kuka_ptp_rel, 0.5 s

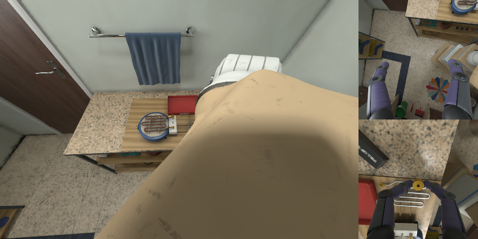R joints -8 -1 72 100 53 -101 114, 29 -547 124, 0 1 -100, -54 84 1, 19, tips 0 -18 146, 0 18 146. L joints 14 134 30 142 -45 37 -139, 300 274 593, 38 -20 -90, -71 -69 -15, 126, tips 0 75 146, 0 -74 147. Torso joints 708. Base. Head -63 55. Camera 68 -65 788, 25 -51 -82, -89 -46 1

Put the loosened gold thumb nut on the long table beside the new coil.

R: PTP_REL {A1 8.65, A2 -0.36, A3 10.45, A4 -8.58, A5 -3.90, A6 10.22, A7 -7.08}
R: GRIP(4.4)
L: PTP_REL {A1 0.13, A2 -0.04, A3 0.02, A4 0.10, A5 -0.02, A6 0.05, A7 0.08}
